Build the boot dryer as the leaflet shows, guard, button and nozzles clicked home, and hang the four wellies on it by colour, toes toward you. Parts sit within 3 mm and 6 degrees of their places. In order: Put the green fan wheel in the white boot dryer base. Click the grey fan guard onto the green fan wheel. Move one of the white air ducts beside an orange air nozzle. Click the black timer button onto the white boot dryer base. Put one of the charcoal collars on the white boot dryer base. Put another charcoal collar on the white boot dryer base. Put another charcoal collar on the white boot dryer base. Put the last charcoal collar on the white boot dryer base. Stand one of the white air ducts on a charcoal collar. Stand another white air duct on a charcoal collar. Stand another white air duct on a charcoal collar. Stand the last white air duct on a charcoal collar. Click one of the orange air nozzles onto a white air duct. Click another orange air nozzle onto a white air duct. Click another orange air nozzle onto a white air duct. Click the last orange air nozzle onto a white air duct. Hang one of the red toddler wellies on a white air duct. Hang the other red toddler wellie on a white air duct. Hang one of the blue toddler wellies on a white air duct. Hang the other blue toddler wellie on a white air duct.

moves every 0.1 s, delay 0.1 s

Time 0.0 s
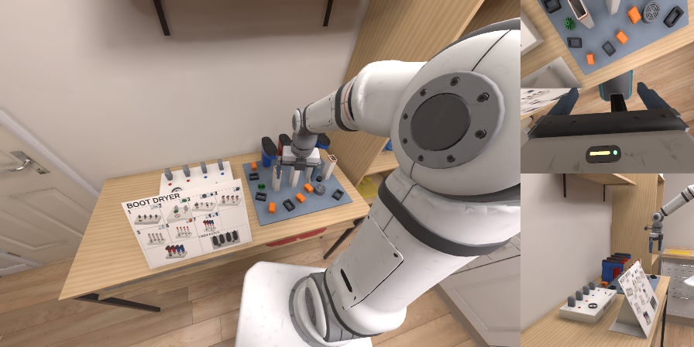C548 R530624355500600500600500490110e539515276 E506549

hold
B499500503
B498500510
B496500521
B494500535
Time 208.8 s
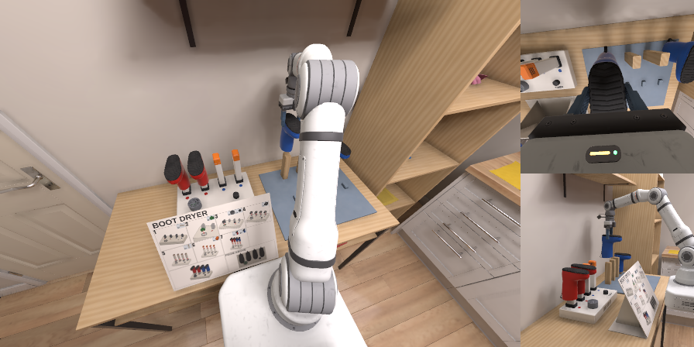C547 R531604425500600501596500529062e527533333 E483547

R453474488
R449481487
R447486486
R446489486
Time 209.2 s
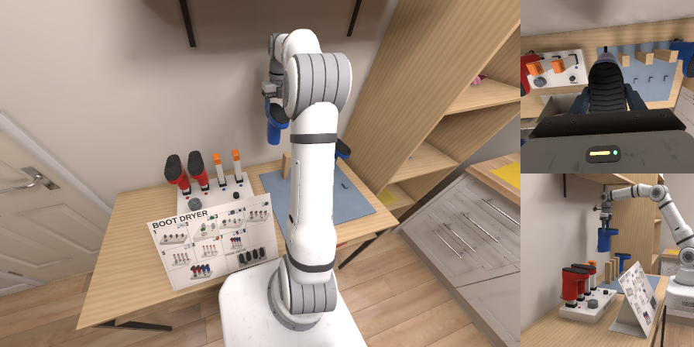C547 R512592421500600501596500529062e521530327 E483547

R446493486
R446496486
R446500486
R446502486500499501500
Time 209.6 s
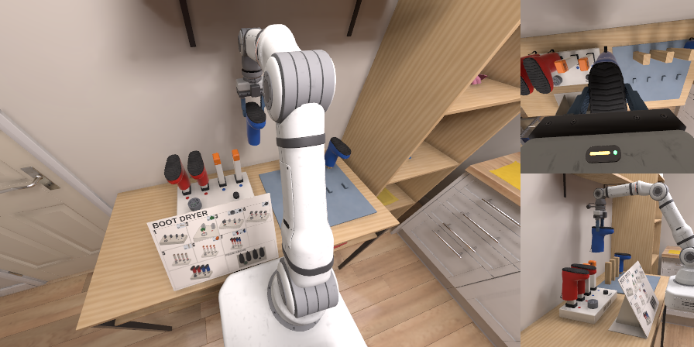C547 R489589415500600501596500529062e513528324 E483547

R446504486
R446506486
R446509486
R449511487
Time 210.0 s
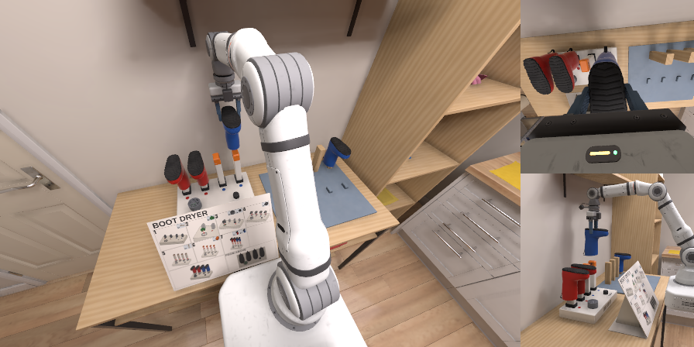C547 R465591408500600501596500529062e504529323 E483547

R461512490
R474512493
R488508496
hold
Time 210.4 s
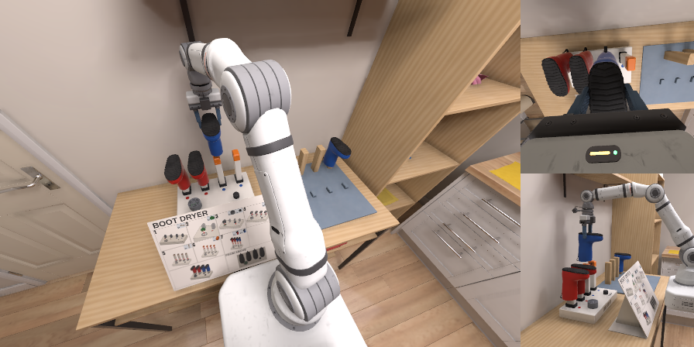C547 R448596404500600501596500529062e497532324 E483547

hold
hold
hold
hold
R500506499499499499500
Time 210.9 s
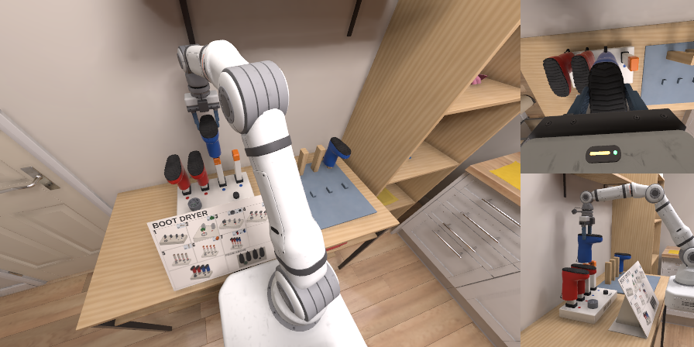C547 R447597404499600501596501529062e496532324 E483547

R500512499
R500514499
R501514500
R501522499
